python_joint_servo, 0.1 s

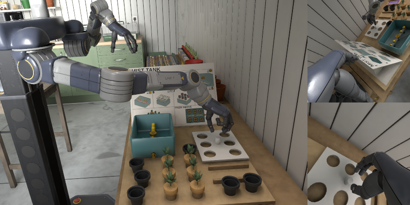R joints 21 82 -98 56 58 -53 54, 693 -138 92, 0 0 -100, 100 -8 0, 29, tips 15 25 124, 24 69 125, 7 69 125, -10 40 66, -21 39 59. L joints 87 94 -36 130 114 -93 29, 300 226 360, 0 0 -100, -92 40 0, 96, tips 15 12 123, 21 -106 124, 4 -106 125, -13 -107 122, -28 -104 102. Torso joints 561. Base. Camera 477 -1002 560, -3 93 -37, 100 1 -6
right.servo_j([0.360, 1.423, -1.714, 0.977, 1.005, -0.922, 0.941])
right.gripper.move(0.029)
right.move_thumb(0.015, 0.025, 0.124)
right.move_index(0.024, 0.069, 0.125)
right.move_middle(0.007, 0.069, 0.125)
right.move_ring(-0.010, 0.040, 0.066)
right.move_little(-0.021, 0.039, 0.059)
left.servo_j([1.523, 1.647, -0.621, 2.266, 1.988, -1.632, 0.508])
left.gripper.move(0.096)
left.move_thumb(0.015, 0.012, 0.123)
left.move_index(0.021, -0.106, 0.124)
left.move_middle(0.004, -0.106, 0.125)
left.move_ring(-0.013, -0.107, 0.122)
left.move_little(-0.028, -0.104, 0.102)
torso.move(0.561)
base.move(0.000, 0.000, 0.000)

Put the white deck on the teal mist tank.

right.servo_j([0.358, 1.416, -1.716, 0.974, 0.999, -0.917, 0.946])
